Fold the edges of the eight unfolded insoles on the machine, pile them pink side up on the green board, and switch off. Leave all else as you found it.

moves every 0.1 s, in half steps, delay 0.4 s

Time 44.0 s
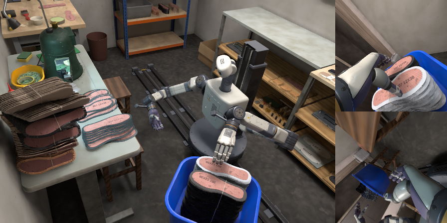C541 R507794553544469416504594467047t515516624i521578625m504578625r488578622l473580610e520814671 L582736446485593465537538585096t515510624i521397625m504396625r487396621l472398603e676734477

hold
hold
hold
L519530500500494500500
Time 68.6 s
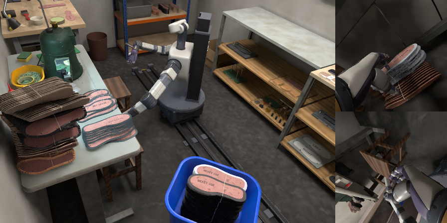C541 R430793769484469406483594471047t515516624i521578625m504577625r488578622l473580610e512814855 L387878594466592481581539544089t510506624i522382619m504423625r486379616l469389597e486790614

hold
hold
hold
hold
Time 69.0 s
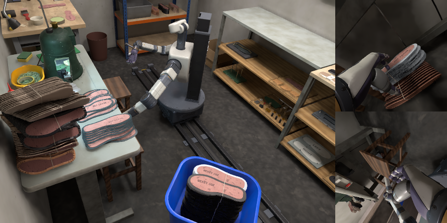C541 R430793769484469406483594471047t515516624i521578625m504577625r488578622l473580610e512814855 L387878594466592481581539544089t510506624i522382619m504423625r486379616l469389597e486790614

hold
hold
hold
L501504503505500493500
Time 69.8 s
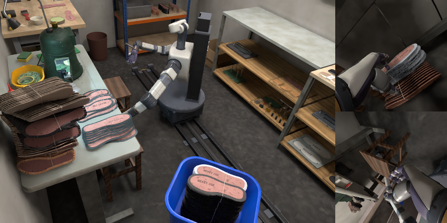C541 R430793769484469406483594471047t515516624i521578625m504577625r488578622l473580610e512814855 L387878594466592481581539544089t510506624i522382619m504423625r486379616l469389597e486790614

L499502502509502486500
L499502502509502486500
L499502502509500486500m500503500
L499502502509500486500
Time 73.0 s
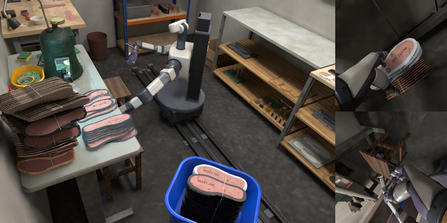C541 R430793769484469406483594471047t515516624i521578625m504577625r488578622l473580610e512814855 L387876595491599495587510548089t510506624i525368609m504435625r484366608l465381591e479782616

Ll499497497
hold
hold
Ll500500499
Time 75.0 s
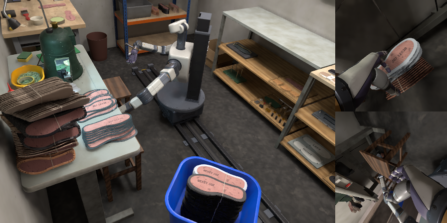C541 R430793769484469406483594471047t515516624i521578625m504577625r488578622l473580610e512814855 L387876595491599495587510548090t510506624i525366607m504435625r484366608l465381591e479782616

L499504502502486501500
L499504502500486500500
L499504504500484500500
L499506504501484498500
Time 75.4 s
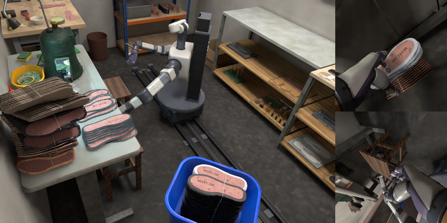C541 R430793769484469406483594471047t515516624i521578625m504577625r488578622l473580610e512814855 L387876595492599494586510551090t510506624i525367608m504435625r484366608l465381591e479782616

L499506504501484498500e486500510
hold
hold
L502504501503498499500
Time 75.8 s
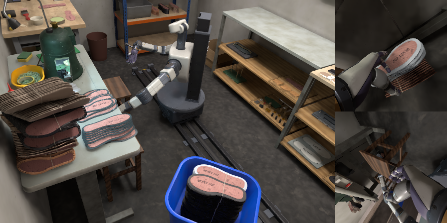C541 R430793769483469406483594471047t515516624i521578625m504577625r488578622l473580610e512814855 L386876595491599494580511559089t510506624i525367608m504436624r484366608l465381591e478783617

hold
hold
hold
Lm500507501
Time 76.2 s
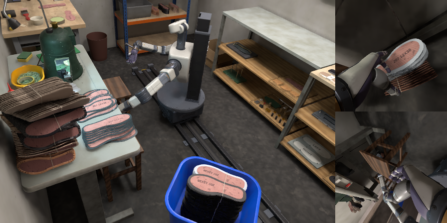C541 R430793769484469406483594471047t515516624i521578625m504577625r488578622l473580610e512814855 L386876595492599493576510564089t510506624i525367608m504436624r484366608l465381591e476783618

Lm499507501
hold
hold
L501504503m500501500
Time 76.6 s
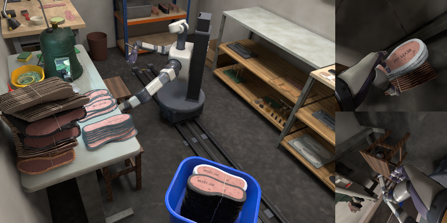C541 R430793769484469406483594471047t515516624i521578625m504577625r488578622l473580610e512814855 L386876595493600493575510565089t510506624i525367608m504436624r484366608l465381591e476783618

hold
Lm500500501
hold
Lm500502501
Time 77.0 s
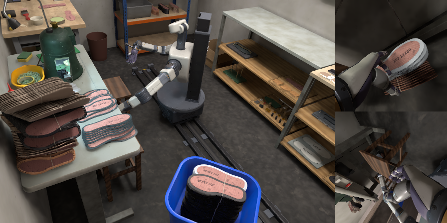C541 R430793769484469406483594471047t515516624i521578625m504577625r488578622l473580610e512814855 L386876595493600493575510565085t510505624i525367608m503445624r484366608l465381591e476783618

Lm500503500
Lm500503500
hold
hold
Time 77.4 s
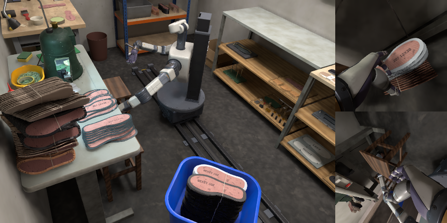C541 R430793769483469406483594471047t515516624i521578625m504577625r488578622l473580610e512814855 L386876595493600493575510565084t510505624i525367608m504446624r484366608l465381591e476783618

hold
hold
hold
L500502500497502503500t505499500i499511508m499491502r502515509l502506505
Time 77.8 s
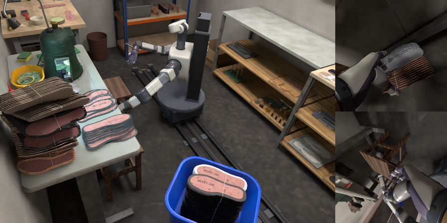C541 R430793769483469406483594471047t515516624i521578625m504577625r488578622l473580610e512814855 L386877595493600494575509565082t510505624i525367608m504449624r484366608l465381591e476783618

L501502498495504507500t505505500i497524515m500455503r503521512l506513511
L501504498493506508500m501449501
L501504496493506508500i498517508r502516506l504507505
L501504498493506508500i499509504m501484497l502505503
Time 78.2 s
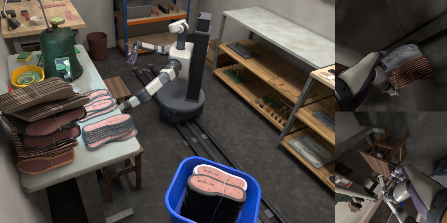C541 R430793769483469406483594472047t515516624i521578625m504577625r488578622l473580610e512814855 L386877595493600494575509565082t510505624i525367608m504449624r484366608l465381591e476783618

L503504499495506509500
L503504499495506509500
L501502498495506509500
L501504498493506508500
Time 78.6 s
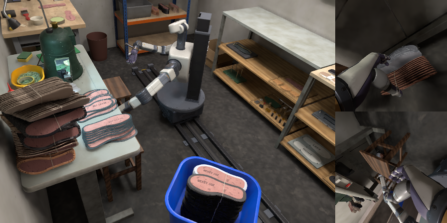C541 R430793769483469406483594472047t515516624i521578625m504577625r488578622l473580610e512814855 L386877595487599490577517561096t515510624i522393624m504398626r487392621l471395602e478784617

L501504498492506510500
L501504498493504508500
L501502498495504509500
hold
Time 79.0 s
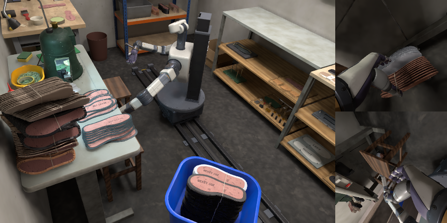C541 R430793769483469406483594472047t515516624i521578625m504577625r488578622l473580610e512814855 L386878594482597487578523558096t515510624i521398625m504395626r488395622l472398604e479785616

hold
hold
hold
hold
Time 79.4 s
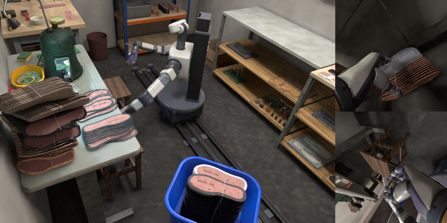C541 R430793769483469406483594472047t515516624i521578625m504577625r488578622l473580610e512814855 L386878594475595483579530554096t515510624i521398625m504395626r488395622l472398604e481787616

L498516499500502500500
L498532499
L499544497
L499540497
L499526497
hold
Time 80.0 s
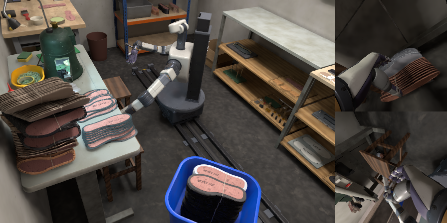C541 R430793769483469406483594471047t515516624i521578625m504577625r488578622l473580610e512814855 L386880594474595483579531553096t515510624i521398625m504395626r488395622l472398604e480789617

hold
hold
hold
L500502500
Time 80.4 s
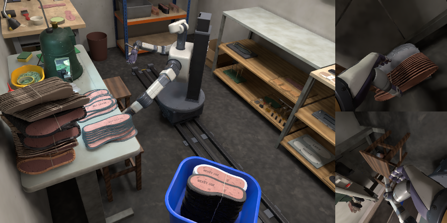C541 R430793769483469406483594472047t515516624i521578625m504577625r488578622l473580610e512814855 L385887593474595483579531553096t515510624i521398625m504395626r488395622l472398604e479793620

L500508500
L499512502
L499514502
L501512498
L501512498
L500512500
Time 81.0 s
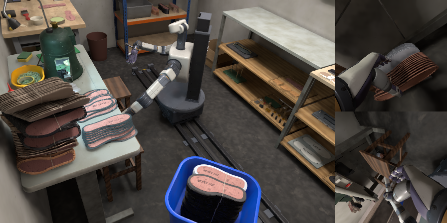C541 R430793769483469406483594472047t515516624i521578625m504577625r488578622l473580610e512814855 L385888593474595483579531553096t515510624i521398625m504395626r488395622l472398604e478795620

L499512502
L500512500
L500512500
L500514500e492508512
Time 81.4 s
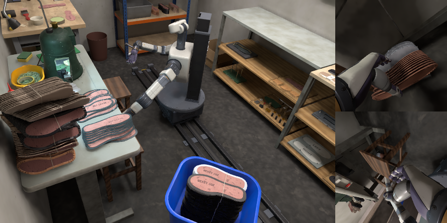C541 R430793769483469406483594472047t515516624i521578625m504577625r488578622l473580610e512814855 L385890593474595483579531553096t515510624i521398625m504395626r488395622l472398604e478797622

L500514500498500499500
L500512500
L501512498
L499512502
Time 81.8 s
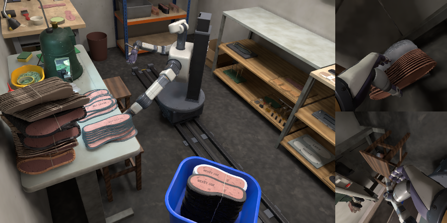C541 R430793769483469406483594472047t515516624i521578625m504577625r488578622l473580610e512814855 L385892593474595483579531553096t515510624i521398625m504395626r488395622l472398604e477798623

L500512500
L500512500
L500512500
L499512502
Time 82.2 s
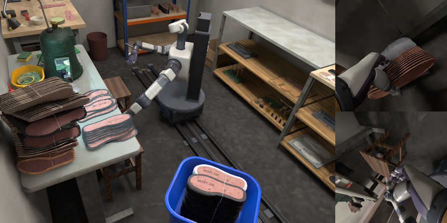C541 R430793769483469406483594472047t515516624i521578625m504577625r488578622l473580610e512814855 L385895593475595482579531553096t515510624i521398625m504395626r488395622l472398604e476800625

L500514500
L500514500
L500514500i500498500
L502512501i500498499
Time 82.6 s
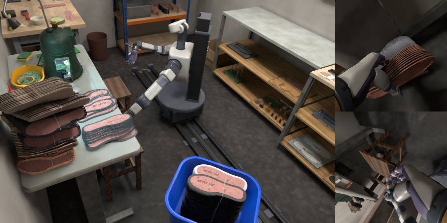C541 R430793769483469406483594472047t515516624i521578625m504577625r488578622l473580610e512814855 L385897593474595482579531553096t515510624i521398625m504395626r488395622l472398604e475802627

hold
hold
Ll499499499
Li500501501
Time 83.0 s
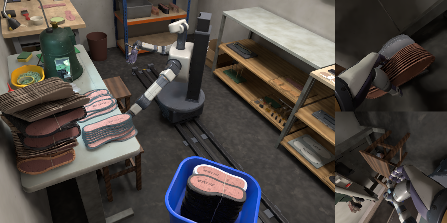C541 R430793769483469406483594471047t515516624i521578625m504577625r488578622l473580610e512814855 L385900593474595482579531553096t515510624i521396625m504395626r488395622l472398604e475805629

Lt500493501i500502501m500504500r500505500l499500500
Ll499500500
Lt500494500i500498499m500504499r500505500
Lt499496500m500504500r500505500
Lt499496500m500505500r500505500
Lt500495500m500505500r500505500
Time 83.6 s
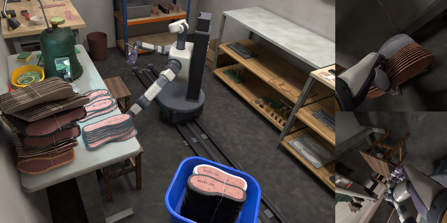C541 R430793769483469406483594471047t515516624i521578625m504577625r488578622l473580610e512814855 L385900593474595482579531553093t516505625i521395625m504398626r488399622l472399604e475806629

Li500499500m500505500r500505500
Lt500496500m500505500r499500500
Lt500495500m500505500r500499500
Lt500495500m499500500
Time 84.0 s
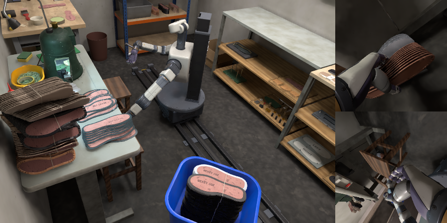C541 R430793769483469406483594471047t515516624i521578625m504577625r488578622l473580610e512814855 L385900593475595482579531553087t515500625i521393624m504403625r488404622l472399604e475806629

Lt500496500
Lt500501500i500502501m500501500l500501501
Lt500489500i500508503m501505500r500502500
Lt501475498i499515504m501509500r500504500
Lt502466494i499518504m500511499r500505501
Li500514503r500505501
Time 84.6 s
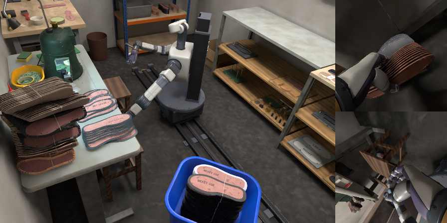C541 R430793769483469406483594471047t515516624i521578625m504577625r488578622l473580610e512814855 L385900593474595482579531553080t515493624i521392624m504406625r488404622l472399604e475806629

Lt502465493i500514503m500513499
Li500513503
hold
Lm500512499
L499490502
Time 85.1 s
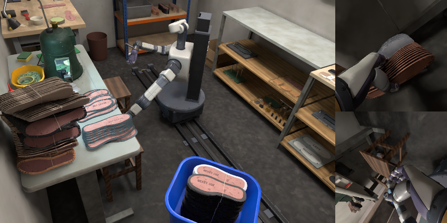C541 R430793769483469406483594471047t515516624i521578625m504577625r488578622l473580610e512814855 L386900593475595482579531553073t515491625i521399626m504408625r488405622l473399604e475806629

L503468503
L507450505
L509442503
L509438503
L513436506502500501500e523440459
L521436512502502501500
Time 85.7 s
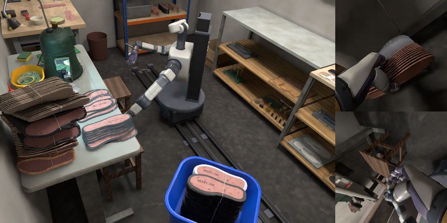C541 R430794769483469406483594472047t515516624i521578625m504577625r488578622l473580610e512814855 L386897594475595483579531553074t515492625i521399626m504409625r488406622l473400605e476803627

L531434515
L541434521500504500500
L550434526500506500500
L557432530500508500500
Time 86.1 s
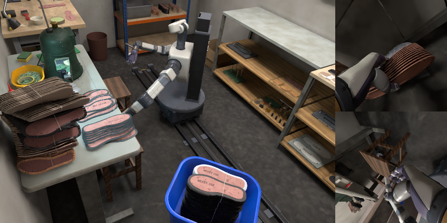C541 R430794769483469406483594471047t515516624i521578625m504577625r488578622l473580610e512814855 L389883595474595483579531553073t515492625i521399626m504409625r488407622l473400605e482789616

L559430531502508501500
L555428530501506503500
L551424529499504502500i500512503m500510499r500503500l500499500
L546420527499504502500
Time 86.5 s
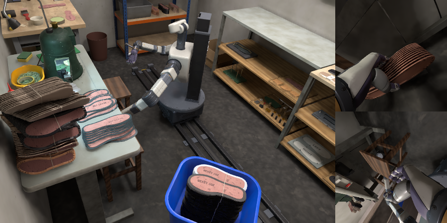C541 R430793769484469406483594471047t515516624i521578625m504577625r488578622l473580610e512814855 L397872599474595483581531550073t515492625i521399626m504409625r488407622l473400605e490781609

L540416525499504504500l500501500
L539414522499502504500l500502501
L537414521499500504500
L535412521497500503500t501464493r500503500l499502501e564476493
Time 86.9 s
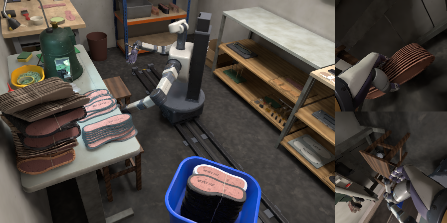C541 R430793769484469406483594471047t515516624i521578625m504577625r488578622l473580610e512814855 L409856606472595484582533547074t515492625i521399626m504409625r488407622l473400604e507770602

L535410521496500505500
L535412521498500506500
L537412521498500506500
L536410523
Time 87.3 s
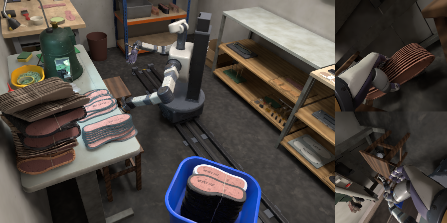C541 R430793769484469406483594471047t515516624i521578625m504577625r488578622l473580610e512814855 L417839610469594483581535546074t516493625i521399626m504409625r488407622l473402605e519763600

L536412523497500503500
L537412521496500505500
L537412521
L529418525499502504500
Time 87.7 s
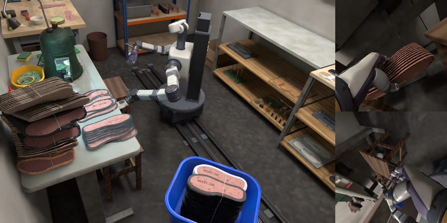C541 R430793769484469406483594471047t515516624i521578625m504577625r488578622l473580610e512814855 L424821615466592481580539546074t516493625i521400626m504410625r487408622l472402606e531759600

L520428533499502504500t499463493i501511502r501503500
L506444544
L491460556
L474478569
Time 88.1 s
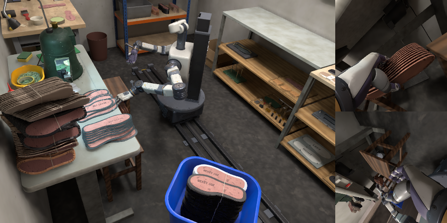C541 R430793769484469406483594471047t515516624i521578625m504577625r488578622l473580610e512814855 L431804619463591479579542545074t516493625i521400626m504410625r487408622l472402606e541755602

L460490577501502498500i500509502m500508499r500503500l500501500
L455498582501502496500
L452500583
L453500585501502498500
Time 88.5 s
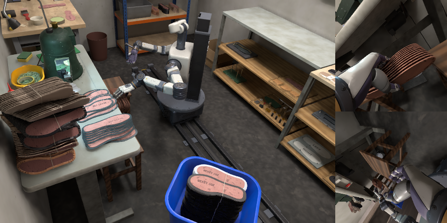C541 R430793769483469406483594472047t515516624i521578625m504577625r488578622l473580610e512814855 L430796630462590479579543544074t515494625i521400626m504410625r488408622l473402606e535756601

L452500583501502498500
L452500583501502496500
L451500585
L454500584501502498500e391530551
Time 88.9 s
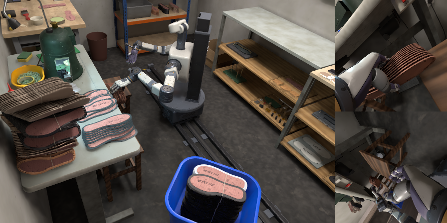C541 R430793769483469406483594472047t515516624i521578625m504577625r488578622l473580610e512814855 L420796646464591480580541544074t515494625i521400626m504410625r488408622l473402606e511764601

L458502579501502498500e406524552
L460508571503502497500e422518549
L468516556
L479524537503500497500
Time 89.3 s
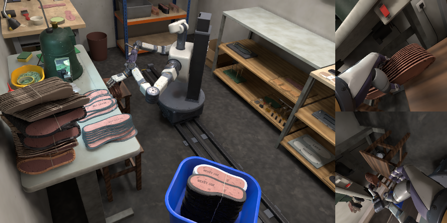C541 R430793769483469406483594472047t515516624i521578625m504577625r488578622l473580610e512814855 L411796663466592482581539543074t515494625i521400626m504410625r488408622l473402606e488773609

L488532523502500494500t502462493i500508502m500508500r500503500l499501501
L494540511503500492500
L497544503505502493500l499500500
L500536500504502495500t501462493r500504500l499499499
